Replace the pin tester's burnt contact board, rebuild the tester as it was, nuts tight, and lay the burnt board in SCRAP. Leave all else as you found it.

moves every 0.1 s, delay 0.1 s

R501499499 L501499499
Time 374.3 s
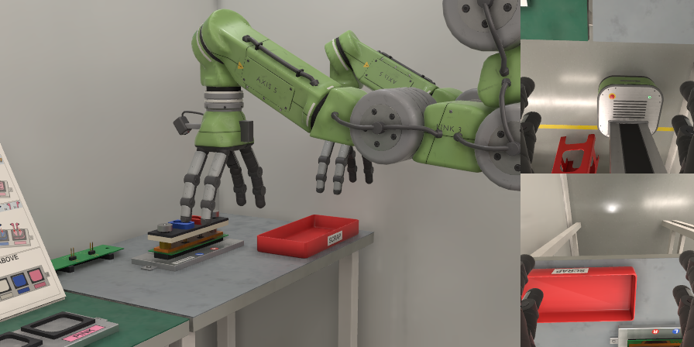C509 R537561633500600500447500415126t518426647i518574647m482574647r482426647e593524586 L481556543500600500553500585126t518574647i518426647m482426647r482574647e540521501

R501497499 L501497499
R501490499e499491501 L501490499e499491501
R501481500e499482501 L501481499e499482501
R501474500e499476501 L501474499e499476501
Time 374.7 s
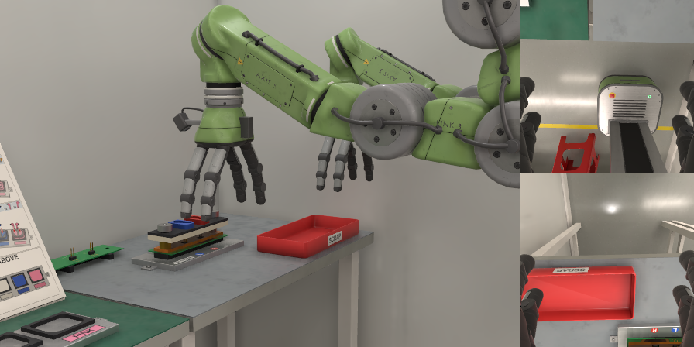C509 R537558633500600500447500415126t518426647i518574647m482574647r482426647e593523586 L481553543500600500553500585126t518574647i518426647m482426647r482574647e540519501

R501474499e499475501 L501474499e499476501
R501476499e499477501 L501477499e499477501
R500483499e499483500 L500483499e500482500
R500492499e499492500 Le500491500
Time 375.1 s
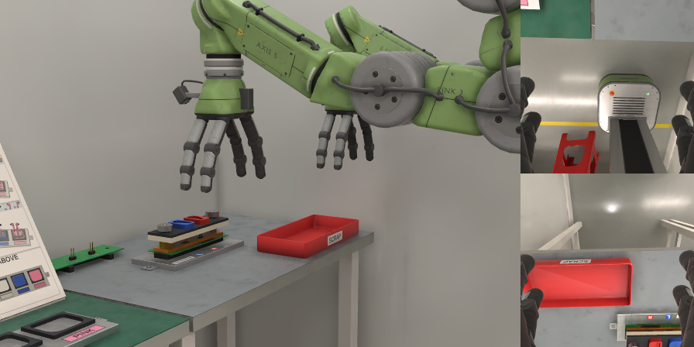C509 R538548633500600500447500415126t518426647i518574647m482574647r482426647e593512586 L481543543500600500553500585126t518574647i518426647m482426647r482574647e539509501

hold
hold
hold
hold
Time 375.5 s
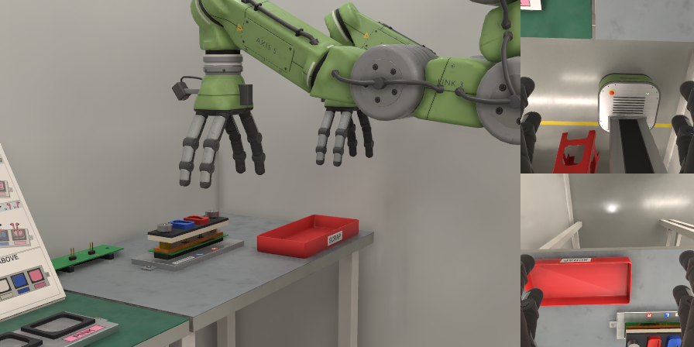C509 R537547633500600500447500415126t518426647i518574647m482574647r482426647e593511586 L481542543500600500553500585126t518574647i518426647m482426647r482574647e540507501

R501500498500502500500t500503500i500498500m500498500r500502500 L502499500t500497500i500503500m500503500r500497500
R500501496500506500500t500508500i500492500m500492500r500508500 L502500500500501500500t500492500i500509500m500509500r500491500
R497503492500511500500t500512500i500488500m500488500r500512500 L503502501500502500500t500488500i500512500m500512500r500488500
R495504489500516500500t500510500i500489500m500489500r500511500 L504504502500502500500t500490500i500511500m500511500r500489500
R494506486500522500500t500507500i500490500m500490500r500511500 L505506503500503500500t500492500i500511500m500511500r500489500
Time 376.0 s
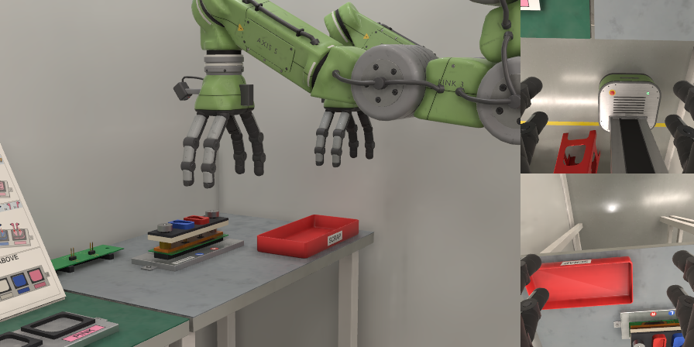C509 R537548631500600500440500420115t518435647i518565647m482565647r482435647e593512586 L481543543500600500554500584115t518566647i518435647m482435647r482565647e540507501

R493507484500526500500t500505500i500489500m500489500r500511500 L506506504500504500500t500494500i500511500m500511500r500489500
R492508481500527500500t500505500i500489500m500489500r500511500e500507494 L507508505500505500500t500495500i500511500m500511500r500489500
R492508481500528500500t500506500i500489500m500489500r500511500e499505493 L508510506501506500500t500494500i500511500m500511500r500489500e501503501
R492508481500528500500t500507500i500489500m500489500r500511500 L509511507501506500500t500493500i500511500m500511500r500489500
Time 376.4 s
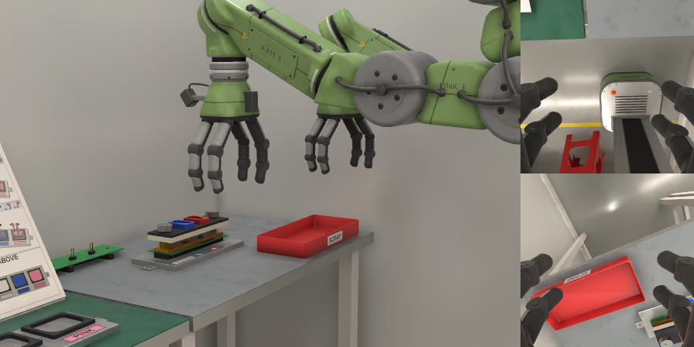C509 R534551625500600500417500445092t518443647i518552647m482552647r482448647e593515583 L483546545500600499559500581091t518556647i518449647m482449647r482551647e541509501

R491507482500529501500t500508500i500489500m500489500r500511500e499505494 L509512508500506500500t500492500i500511500m500511500r500489500
R491508482500529501500t500509500i500489500m500489500r500511500 L509512509500507501500t500491500i500512500m500512500r500488500
R492508482500529500500t500509500i500488500m500488500r500512500e499503494 L510513508500507500500t500491500i500512500m500512500r500488500
R492508482500528500500t500509500i500488500m500488500r500512500e500501494 L510513508500507500500t500491500i500512500m500512500r500488500
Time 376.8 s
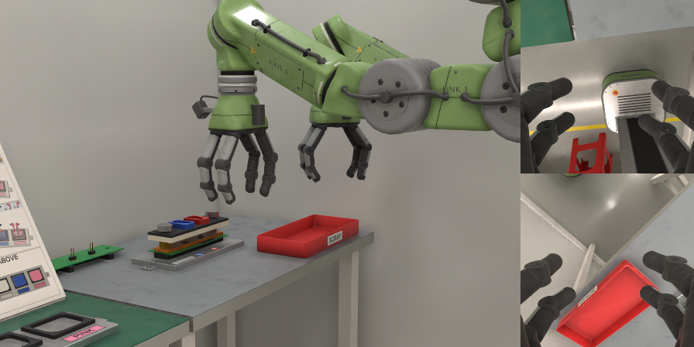C509 R530555618500600500401500483070t518453647i518539647m482539647r482461647e592518581 L487551549500600500566500575068t518546647i518462647m482462647r482538647e543512501

R492508482500528501500t500509500i500487500m500487500r500513500e499502494 L510512508501507500500t500490500i500513500m500513500r500487500e501504502
R492508482500529501500t500512499i500487499m500487499r500512499e499504495 L510513508501507500500t500488500i500512500m500512500r500488500
R492508482500529500500t500512499i500494499m500494499r500506499 L510512508501507500500t500488500i500506500m500506500r500494500
R492508482500529500500t500512500i500495500m500495500r500505500e497502495 L509513508500507500500t500487500i500504500m500504500r500496500
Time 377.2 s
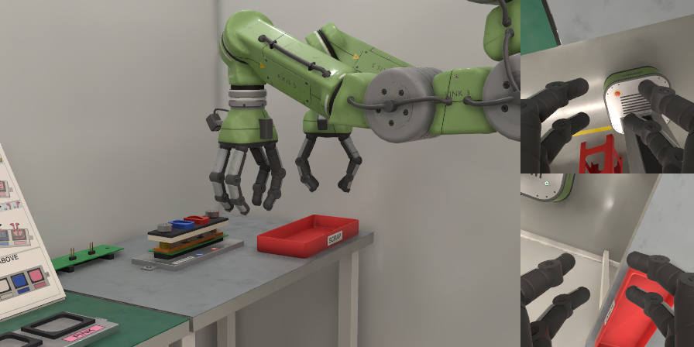C509 R526558610500600501403500524042t518466647i518524647m482524647r482476647e592519578 L490556553500600500573500568040t518533647i518477647m482477647r482523647e545515502

R491508482500528501500t500508500i500499500m500499500r500501500e498503495 L509512508500507500500t500497499i500505499m500505499r500495499e501502502
R492508482500528501500t500502499i500493498m500493498r500507498 L509511507500507501500t500496498i500510497m500510497r500490497
R492508482500529501500t500502500i500499500m500499500r500501500 L509511506501506501500t500498500i500501500m500501500r500499500
R492507482499529500500t500501500i500499500m500499500r500501500e497507498 L508509506501505500500t500495499i500503499m500503499r500497499e501510502
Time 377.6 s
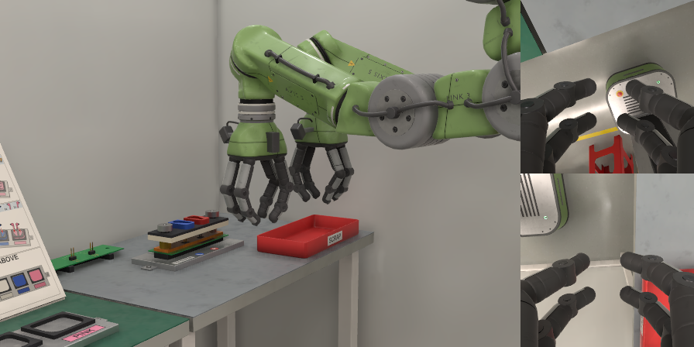C509 R522562603500600501420500560026t518477646i518519646m482519646r482481646e591521576 L494562556500600500580500560024t518524646i518484646m482484646r482516646e546517502

R492507483499528500500t500505499i500496499m500496499r500504499e497500499 L506507505500504500500t500493499i500506498m500506498r500494498e500507502
R493506485500524500500t500501500i500501500m500501500r500499500 L504505504500504500500t500498501i500496501m500496501r500504501e500501502
R495505487500519501500i500499500m500499500r500501500e498502498 L504505503e501498500
R497504490500514501500t500503500i500495499m500495499r500505499 L504503501500502500500t500502501
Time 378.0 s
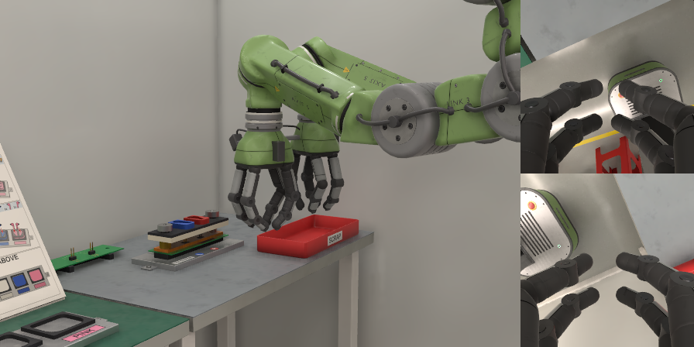C509 R519565596500600500449500586020t518480646i518516646m482516646r482484646e590523574 L496565559500600500584500555014t518517646i518488645m482488645r482512645e547519503

R499502494500509500500t500499501i500501501m500501501r500499501 L503501500
Rt500501501i500504501m500504501r500497501
Ri500505501m500505501r500495501
R500499500t500501500
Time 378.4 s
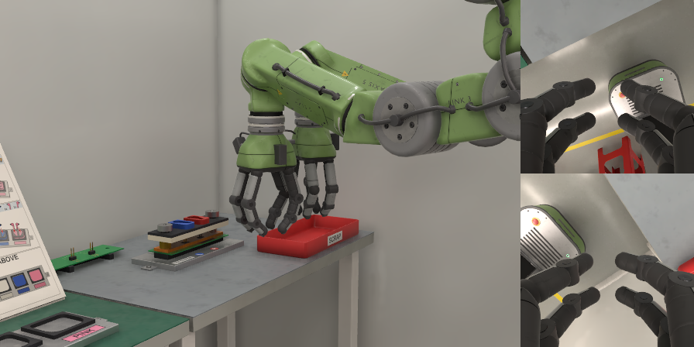C509 R518567594500600500462500593021t518480647i518516646m482516646r482484646e589524573 L497566559500600500585500553022t518519647i518481647m482481647r482519647e548519503

hold
Re496516501
Re496517501
R502499499
R502498499 L502499499
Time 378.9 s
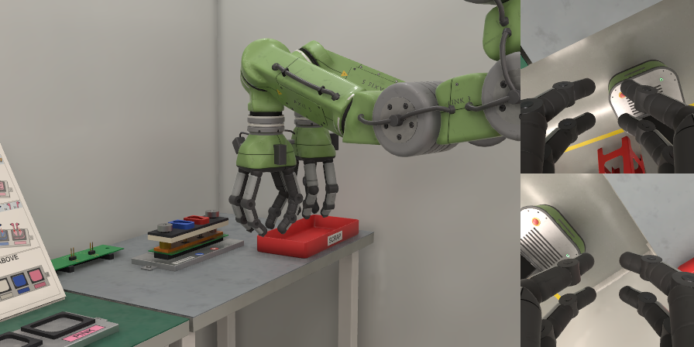C509 R517567594500600500462500592022t518481647i518519647m482519647r482481647e589524573 L497566559500600500584500554022t518519647i518481647m482481647r482519647e548519503

hold
Re496516501
Re496517501
Re496517501
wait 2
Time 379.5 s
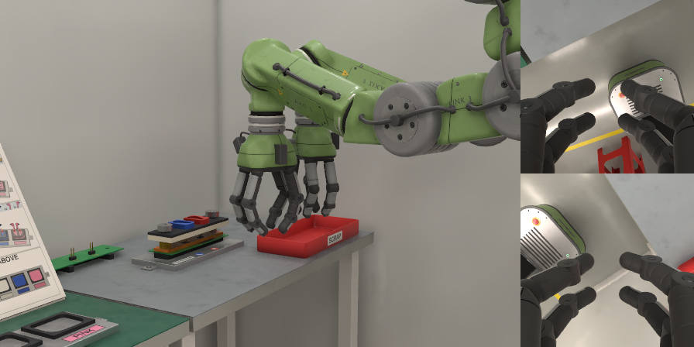C509 R518566594500600500462500592022t518481647i518519647m482519647r482481647e589524573 L497566559500600500584500554022t518519647i518481647m482481647r482519647e548519502

B502499500
B508497500
B517494500
B526490500
B534487500
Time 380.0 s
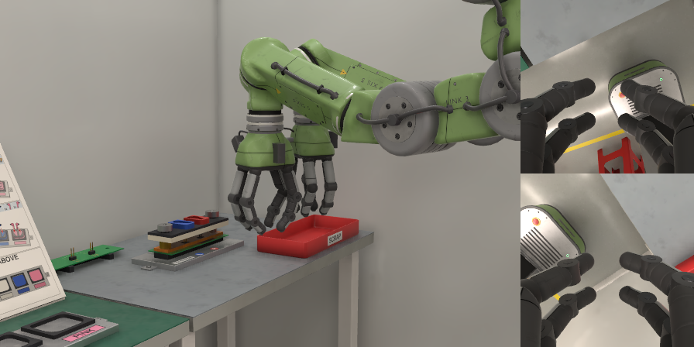C509 R516566595500600500462500592022t518481647i518519647m482519647r482481647e587524576 L496566561500600500584500554022t518519647i518481647m482481647r482519647e546519505

B542484500
B548482500
B553480500
B555479500
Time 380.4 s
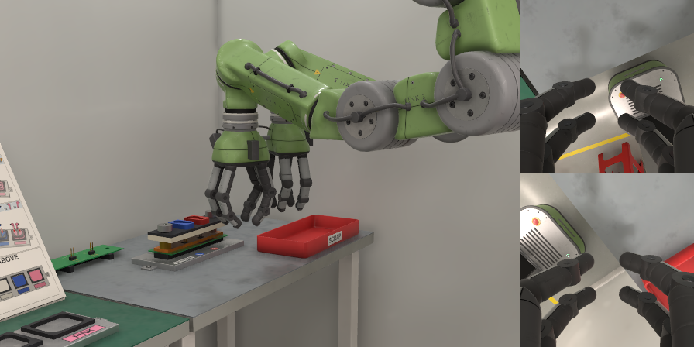C509 R505566610500600500462500592022t518481647i518519647m482519647r482481647e576524590 L485566575500600500584500554022t518519647i518481647m482481647r482519647e535519519

B557479500
B558478500
B557478499
B554479499
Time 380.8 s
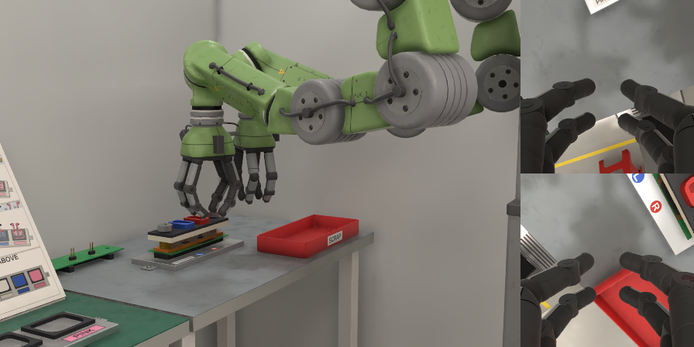C509 R490566630500600500462500592022t518481647i518519647m482519647r482481647e561523610 L469566596500600500584500554022t518519647i518481647m482481647r482519647e520519539

B550481500
R502499498 B545483500
B539486500
B531489500
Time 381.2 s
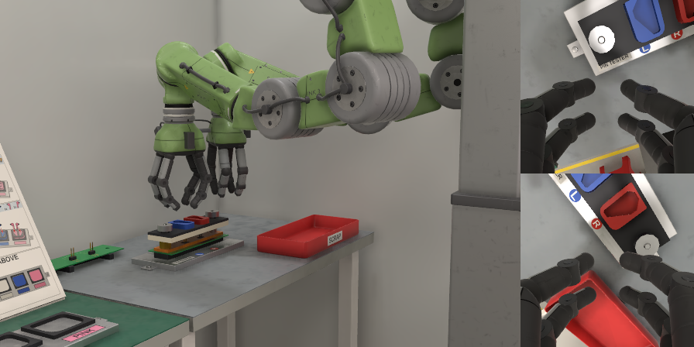C509 R476566649500600500462500592022t518481647i518519647m482519647r482481647e548524628 L455566614500600500585500553022t518519647i518481647m482481647r482519647e506519557

B522492500
B513495500
hold
hold
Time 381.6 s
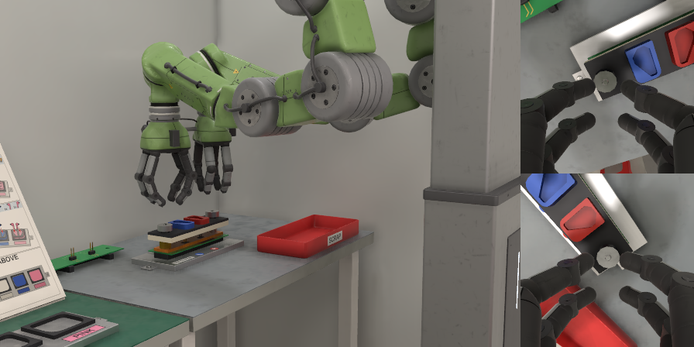C509 R469567657500600500462500592022t518481647i518519647m482519647r482481647e541524636 L449567623500600500585500553022t518519647i518481647m482481647r482519647e500519565

hold
hold
hold
hold
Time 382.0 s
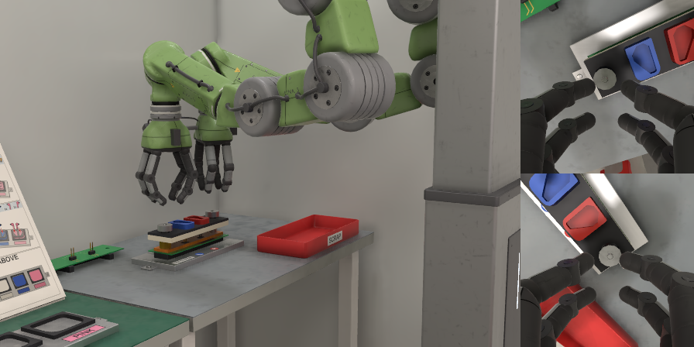C509 R470566656500600500462500592022t518481647i518519647m482519647r482481647e541524636 L449566622500600500585500553022t518519647i518481647m482481647r482519647e499519566

hold
hold
hold
hold
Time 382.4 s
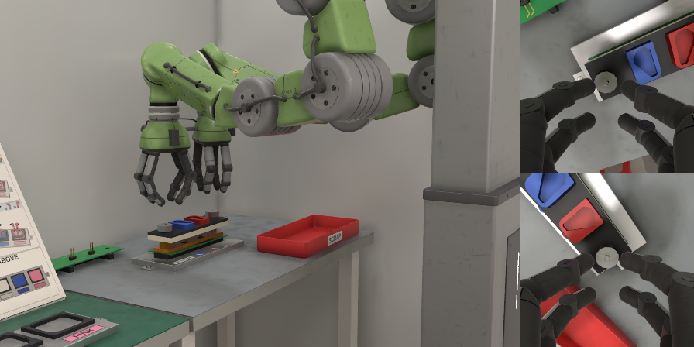C509 R469566657500600500462500592022t518481647i518519647m482519647r482481647e541524637 L449566623500600500585500553022t518519647i518481647m482481647r482519647e499519566

R501503499 L500503499
R500509500 L499509500
R500516500 L498516501
R500520500500501500500 L498521502
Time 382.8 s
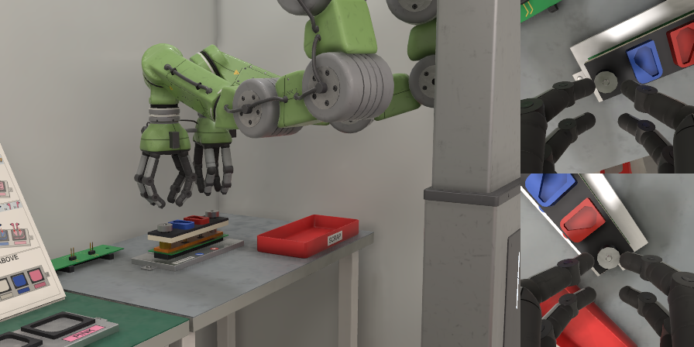C509 R469568657500600500462500592022t518481647i518519647m482519647r482481647e541525637 L449568622500600500585500553022t518519647i518481647m482481647r482519647e499520566

R500522499 L499523501500501500500
R500521499 L501521500
R501516499 L501516499
R501510499 L501510499
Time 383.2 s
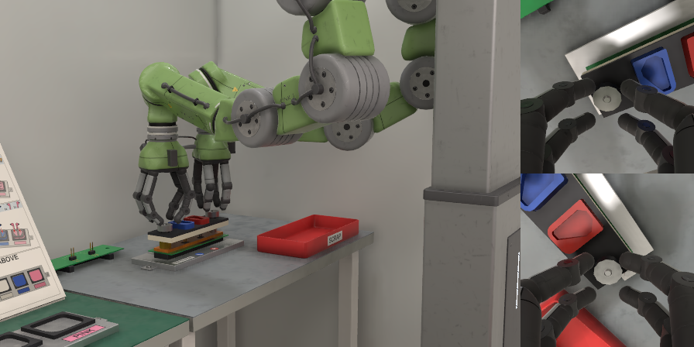C509 R469577657501600500463500593022t518481647i518519647m482519647r482481647e540534637 L448577623500600499585500553022t518519647i518481647m482481647r482519647e499524566

L501504499
hold
hold
R501500500t500503500i500497500m500497500r500503500 Lt500497500i500503500m500503500r500497500
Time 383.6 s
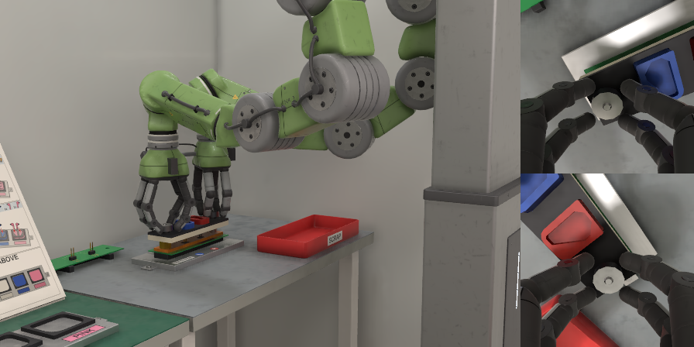C509 R469580657500600500463500593022t518481647i518519647m482519647r482481647e541537637 L448580623500600500585500553022t518519647i518481647m482481647r482519647e499525566

Rt500505500i500495500m500495500r500505500 Lt500495500i500505500m500505500r500495500
Rt500505500i500495500m500495500r500505500 Lt500495500i500505500m500505500r500495500
Rt500505500i500495500m500495500r500505500 Lt500495500i500505500m500505500r500495500
Rt500505500i500495500m500495500r500505500 Lt500499500i500502500m500502500r500498500
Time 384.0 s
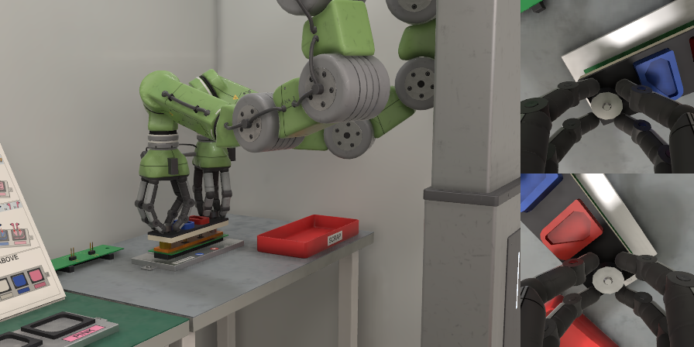C509 R469580657500600500463500593013t518486647i518515647m482515647r482485647e541537637 L448580623500600500585500553012t518514647i518486647m482486647r482514647e499525566

Rt500503499i500496499m500496499r500504499 Lt500496499i500507498m500507498r500493498
Rt500505497i500492496m500491496r500508496 Lt500492497i500512495m500512495r500488495
Rt500506498i500492497m500491497r500507497 Lt500491496i500514494m500513494r500487494
Rt500504499i500495499m500493498 Lt500494497i500511495m500508496r500491496
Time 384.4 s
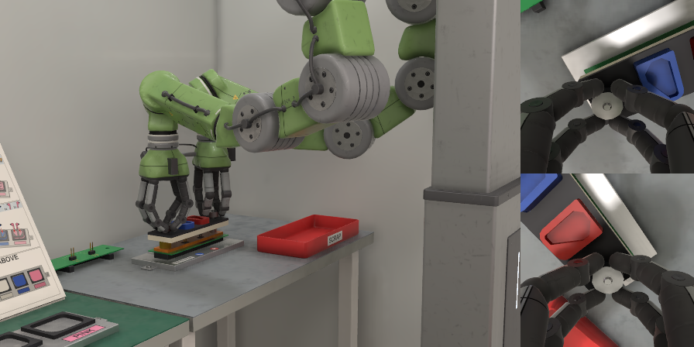C509 R469580657500600500463500593002t519491645i518509645m482511646r482491645e541537637 L448580623500600500585500553005t519510646i518489646m482491645r482509645e499525566

Rt500504499i500494498m500493497r500505498 L501499500t500496499i500508497m500505499r500496499
Ri500493498m500492497r500507498 Lm500504499r500498500
Lt500495498i500510496m500506498r500497499
Rt500504498i500492496m500491496r500508497 Lt500494497i500511495m500508496r500495498
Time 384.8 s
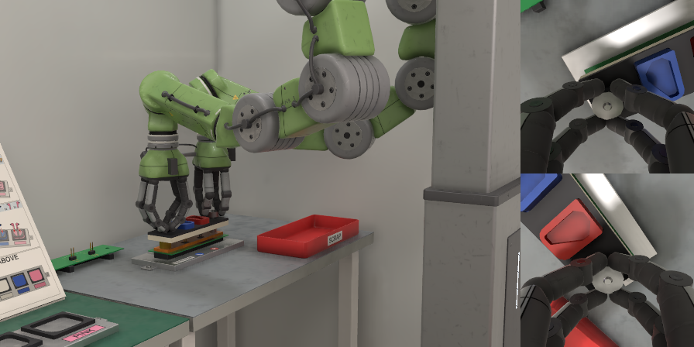C509 R469580657500600500463500593000t519493645i518508646m482509646r482492645e541537637 L448580623500600500585500553004t519510646i518489646m482492645r482507645e499525566

R501499499500496501500 L501499500500496500500t499493497i500512495m500509496r500494497
R501499499500475501500i500493497m500493497r500506497 L501499500500475500500
R501499499500453500500t499502499i500494498m500494498r500505498 L501499500501453500500
R501499499500441500500t499503499i500493497m500493497r500507497 L501499500501441500500i500512495
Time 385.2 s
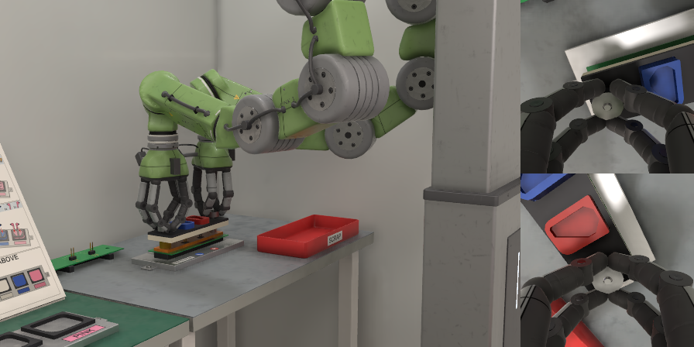C509 R469580657500600500443500582000t519494645i518508645m482508645r482493645e541537636 L448580623500600500571500570003t519509646i518490646m482492645r482506644e499526566

R501499499500438500500i500492497 L501499500500438500500
R501499499500438500500 L501499500499437500500
R500499499500438500500t500502499i500494498m500494498r500505498 L501499500500438500500
R501499499500438500500 L501499500500438500500
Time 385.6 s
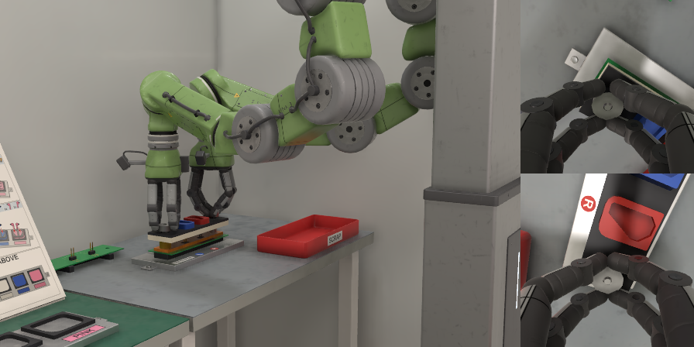C509 R469580657500600500400500508000t519494645i518508645m482508645r482493645e542534636 L448580623500600500491500600003t519510646i518490646m482492645r482506644e499530566

R501499499500438500500t500501500i500496499m500496499r500504499 L500499499500438500500
R501499499500438500500i500497499m500497499r500503499 L500499499500438500500
R501499499500438500500t499501500i500498499m500498499r500502499 L500499499500438500500
R501499499500438500500t499500500i500499499m500499499 L500499499500438500500
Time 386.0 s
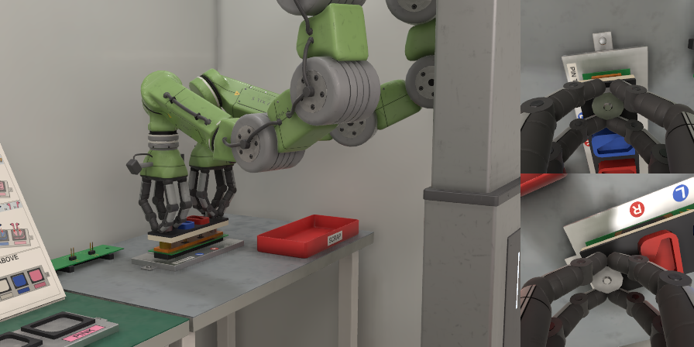C509 R469580657500600500431500428000t519493646i518508646m482508646r482492646e542531636 L448580623500600500417500556003t519510646i518490646m482493645r482507644e499533566

R501499499500438500500r500501500 L500499499500438500500
R501499499500438500500t500499500i500499500m500500501 L501499499500438500500
R501499499500438500500i500500501 L501499499500438500500t500493496r500495498
R501499499500438500500r500501500e501488500 L501499499500438500500
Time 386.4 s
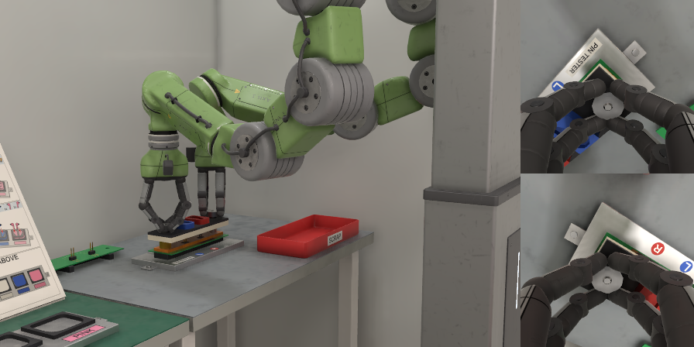C509 R469580657500600500512500401000t519492646i518509646m482508646r482491646e543527636 L448580623500600500404500471003t519510646i518491646m482493645r482507645e498537567

R501499499500438500500m500501500r500501500 L501499498500438499500
R501500499500438501500 L501499498500438499500
R501500499500438501500r500501500 L501499498500438500500
R501499499500438500500 L501499498500438500500
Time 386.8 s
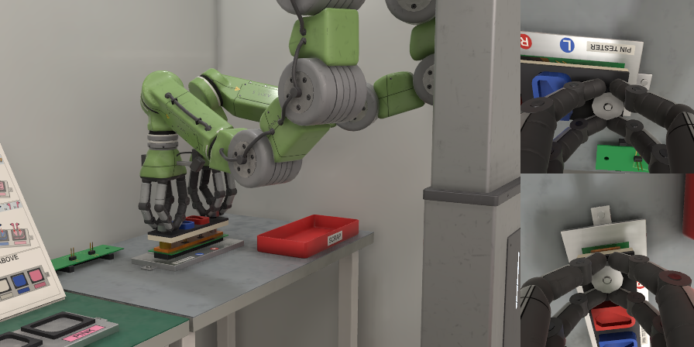C509 R469580657500600500585500447000t519492646i518509647m482508646r482491646e543523636 L448580623500600500462500407003t519509645i518491646m482493645r482507645e497540568

R501500499501438500500r500499500 L502499498500438500500
R501500499500438500500 L502499499500438499500e499502502
R501499499500438500500i500500499e500496500 L502499499500439500500e499499501
R501499499500439500500 L502499499500438500500
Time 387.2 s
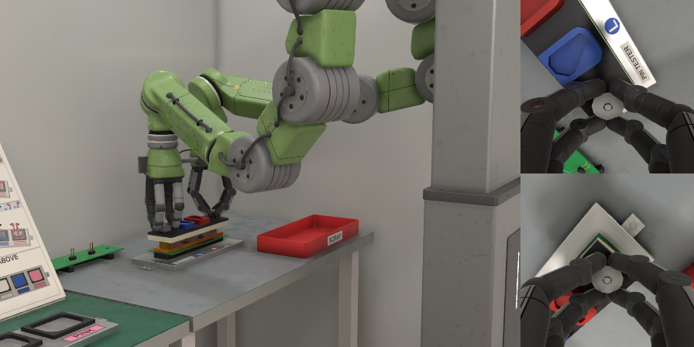C509 R469580657501600500595499532001t519492646i518509647m482508646r482490646e543519636 L448580623500600500548500412002t519509645i518491646m482493645r482507645e497542569

R501499499500439501500t499499501r500501500e500501500 L502499499500438500500t499495498i500509496m500506497r500496498
R501499499500438501500t499497501i500501500m500502500r500499500 L502499499501438500500t500498500i500503499m500502500r500499500e498502501
R501499499500441500500t499494501i500504500m500505500r500496500e499502501 L502499499501442500500t500501500i500499500m500499500r500501500e500500499
R501499499500462500500t500493500i500506500m500507500r500494500 L502499499500463500500t500501500i500499500m500499500r500501500
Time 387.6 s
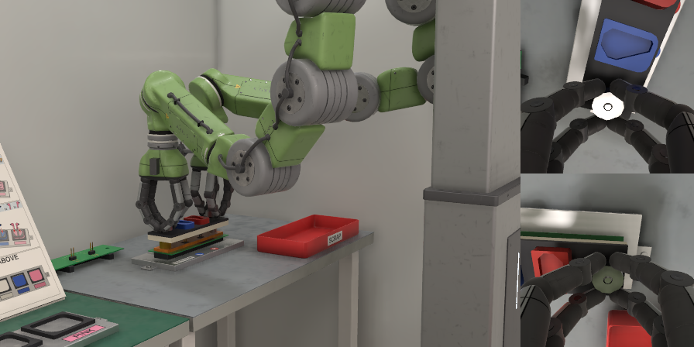C509 R469579657500600500536500593004t519491646i518511646m482510646r482490646e544519636 L448580623500600500598500481004t519510646i518490646m482492645r482507645e496544569

R501500500500485500500t500494500i500505500 L502500500500485499500t500502500i500499500m500498500r500502500
Ri500504500m500505501 Lt500502500i500498500m500498500r500504501
Ri500501500 Lt500502499i500499499r500504500
Rm500501500 L501499500i500499499m500498499r500504500
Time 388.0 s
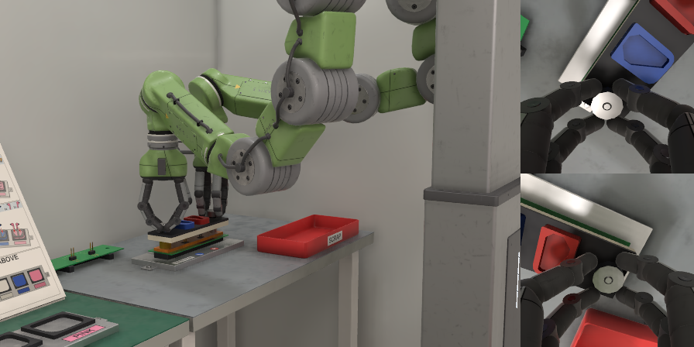C509 R469580657500600500514500599017t518484646i518516646m482516646r482485646e543519636 L448580623500600500600500504009t519512645i518487646m482490645r482508645e496543569

Lt500500499r500504500
Rm500499500 Lt500504501i500495500m500494500r500509501
Lt499505502m500493502r500510502
Lt499505502i500496501r500506502
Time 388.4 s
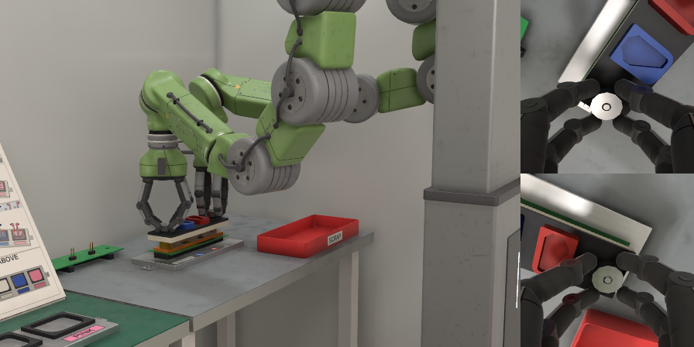C509 R469580657500600500514500599017t518484646i518516646m482516646r482484646e543519636 L448580623500600500600500504015t519515645i518484646m482486645r482516645e496543569

Li500498501m500496501r500502501
Lt500502500
Li500499500
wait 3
R501499499500525500500 L501500499500525501500i500501500m500501500r500499500
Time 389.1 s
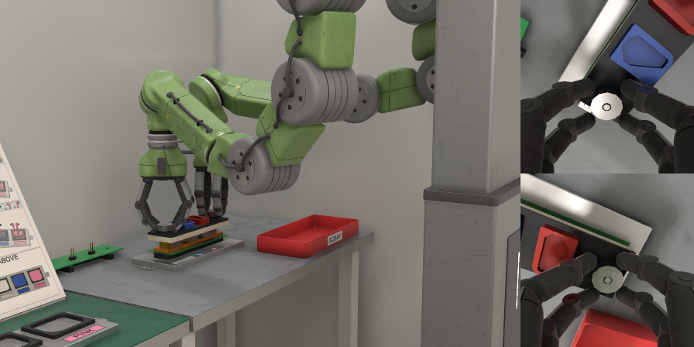C509 R469580657500600500514500599017t518484646i518516646m482516646r482484646e543519636 L448580623500600500600500503023t518519646i518481646m482481646r482520647e496543569

R501499499500549500500 L501499499500549501500t500496499i500506498m500506498r500494498
R501499499500561500500 L501499499500561500500t500498500i500502500m500502500r500498500
R501500499500562500500 L501499500500562500500t500499500i500502500m500502500r500498500
R501500500500562500500 L501500500500562500500t500496499i500506498m500506498r500494498
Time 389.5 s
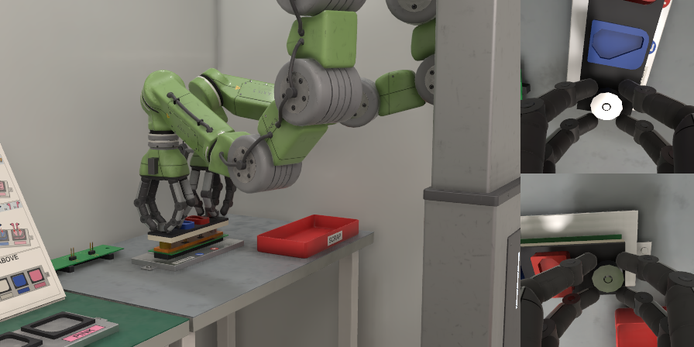C509 R469579657500600500564500577017t518484646i518516646m482516646r482484646e543522636 L448580623500600500587500450017t518517646i518484646m482484646r482516646e497542568

R500499500500562500500 L501499500500562500500t500500501i500500501m500500501r500499500
R500499500500562500500 L501499499500562500500t500497499i500504499m500504499r500496499
R501500499500562500500 L501500499500562500500t500494498i500508497m500508497r500492497
R501500499501561500500 L500500499500561500500t500500501i500498501m500498501r500502502
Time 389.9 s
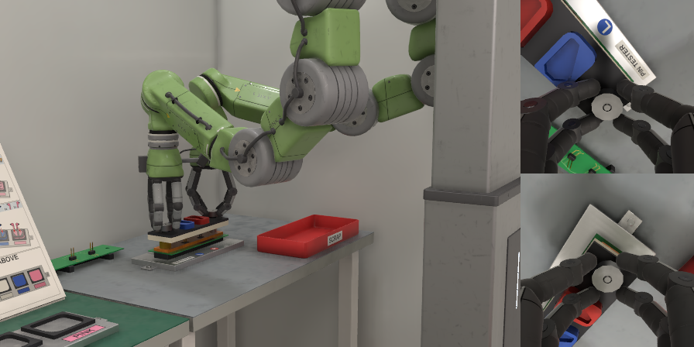C509 R469579657500600500600500499017t518484646i518516646m482516646r482484646e543526636 L448580623500600500516500401014t518516646i518486646m482486646r482514645e497539568

R501499499501561500500 L501499500500561500500r500504502
R501499499500562500500 L501499500500562500500i500493503m500493503r500506503
R501499500500562500500 L501499499500562501500t500502500i500497501m500496501r500503500
R501500500500562500500 L501499499500562501500m500499500r500501500
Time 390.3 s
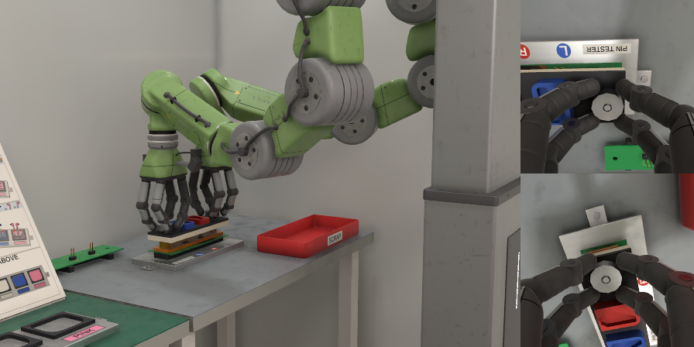C509 R469579657500600500562500422017t518484646i518516646m482516646r482484646e542530636 L448580623500600500434500425015t518515647i518484647m482485647r482515647e498536567

R501500500500562500500e498507501 L501500499500562500500i500501500e501488498
R501499500500562500500 L501499500500562500500
R500499499500562500500 L500499500500561500500
R501500499500562500500 L501500499500562500500
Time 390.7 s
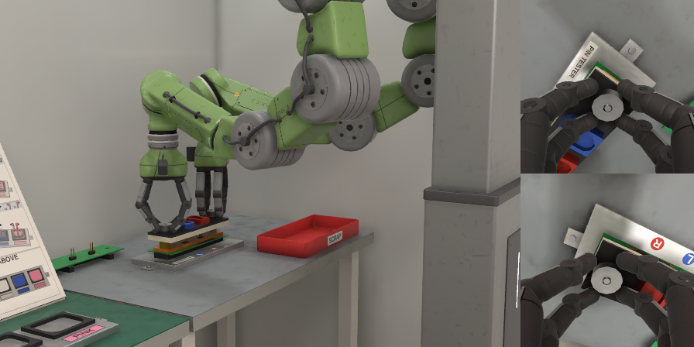C509 R469579657500600500479500402017t518484646i518516646m482516646r482484646e542533636 L448580623500600500400500504016t518516647i518484647m482483647r482516647e499532566

R500499499500562501500 L501499499500562500500
R501499500500562500500 L501499499500562500500
R501499500500562500500 L501499500500562500500
R501499500500561500500 L501499500501561500500
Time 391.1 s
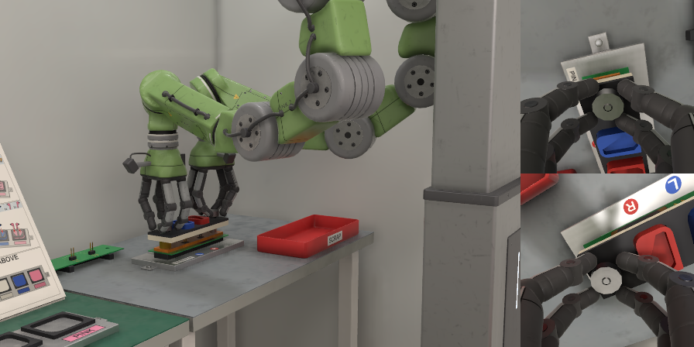C509 R469580657500600500411500455017t518484646i518516646m482516646r482484646e541537636 L448580623500600500440501580016t518516647i518484647m482483647r482516647e499528566

R501500499500561500500 L501500499501561500500
R501500499500562500500 L501500499500562500500
R500499499500562500500t500502500i500498500m500498500r500502500 L500499500500562501500t500497500i500504500m500503500r500497500
R501499500500561500500t500505500i500496500m500495500r500504500 L501499500500562500500t500495500i500506500m500505500r500495500
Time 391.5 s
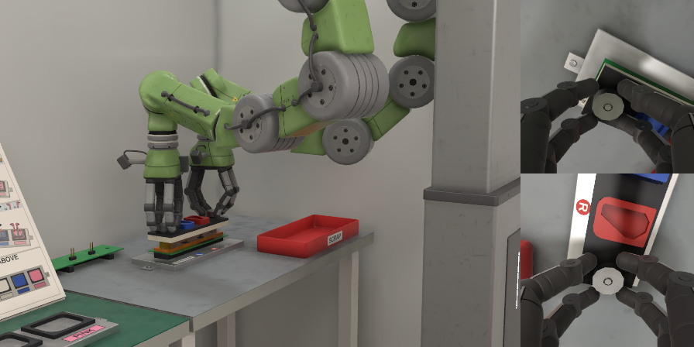C509 R469580657500600500409500541017t518484646i518516646m482516646r482484646e540540637 L448580623500600500524500597016t518516647i518484647m482483647r482516647e499525566

R501499500500558500500i500496500r500504500 L501500499500558500500t500495500m500505500r500494500
R501500500500537500500t500504500i500496500m500496500r500504500 L501499499501537500500t500498500i500504499m500503499r500497499
Rt500502499i500496499m500495498r500504499 Lt500495498i500510496m500508497r500491497
R501499499501502500500t500506498i500491497m500490496r500509497e499501500 L501499499500502500500t500492497i500513494m500512495r500488495e500496500
